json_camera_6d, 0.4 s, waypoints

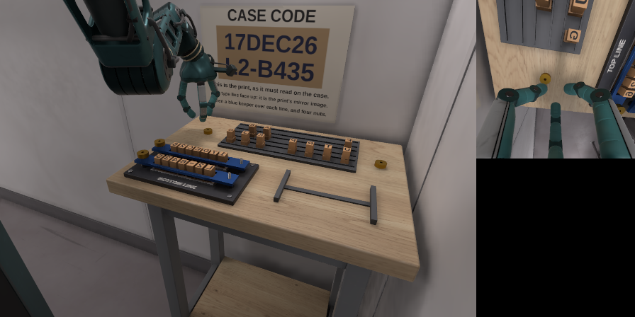R -102 -125 788, 1 87 49, -70 35 -62, 33, tips 0 -25 152, 21 12 152, -22 12 153. Base. Camera 354, -1 -87 -50
{"arm": {"position": [-0.102, -0.125, 0.788], "rotation": [0.709, 0.333, -0.621, -0.705, 0.353, -0.615], "gripper": 0.033, "thumb": [0.000, -0.025, 0.152], "index": [0.021, 0.012, 0.152], "middle": [-0.022, 0.012, 0.153]}, "base": [0.000, 0.000, 0.000]}

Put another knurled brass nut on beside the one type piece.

{"arm": {"position": [-0.088, -0.110, 0.820], "rotation": [0.835, 0.260, -0.484, -0.550, 0.418, -0.723], "gripper": 0.033, "thumb": [0.000, -0.025, 0.152], "index": [0.021, 0.013, 0.152], "middle": [-0.022, 0.013, 0.153]}, "base": [0.000, 0.000, 0.000]}
